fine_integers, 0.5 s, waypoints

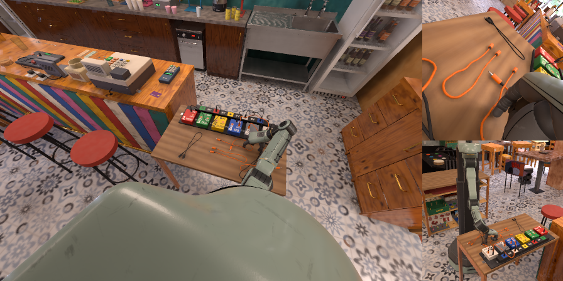R 620 115 19, 5 2 -100, -38 92 0, 51, tips 20 8 149, 20 104 150, 7 52 89, -13 48 79. Base. Head 38 57. Camera 86 43 817, 44 34 -83, 61 -79 0
62046,11497,1922,-6055,30319,95,5082,1964,845,14861,1967,10430,14979,720,5244,8940,-1334,4795,7948,0,0,0,6551,9881

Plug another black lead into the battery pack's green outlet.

62051,11506,3684,-6054,30319,94,5111,1951,766,14862,1973,10507,14972,706,5248,8961,-1334,4840,7932,0,0,-4,6526,9881
